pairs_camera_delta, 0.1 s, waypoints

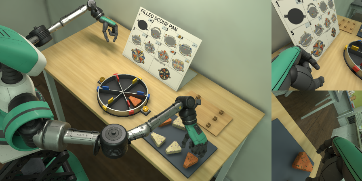R 236 254 1199, -24 82 51, 75 49 -44, 44, tips 15 6 124, 15 87 125, 6 44 74, -10 40 66, -21 39 60. L -140 -289 1624, 3 99 10, -100 4 -8, 9, tips 15 -30 124, 16 -64 125, 6 -43 74, -10 -40 66, -21 -39 60. Base. Camera 2002, 1 -67 -75

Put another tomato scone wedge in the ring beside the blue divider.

R: position x=+5 y=+7 z=+0 rotation rx=+0.5 ry=+0.9 rz=+0.8 grip=-1 thumb thumb_x=-1 thumb_y=+1 thumb_z=+0 index index_x=+0 index_y=+0 index_z=+0 middle middle_x=+0 middle_y=+0 middle_z=+0 ring ring_x=+0 ring_y=+0 ring_z=-1 little little_x=+0 little_y=+0 little_z=+0 | L: position x=+0 y=+0 z=+0 rotation rx=-0.1 ry=-0.1 rz=+0.1 grip=+1 thumb thumb_x=+0 thumb_y=+1 thumb_z=+0 index index_x=+0 index_y=+0 index_z=+0 middle middle_x=+0 middle_y=+0 middle_z=+0 ring ring_x=+0 ring_y=+0 ring_z=+0 little little_x=+0 little_y=+0 little_z=+0 | base forward=+0 left=+0 turn_left=+0.0
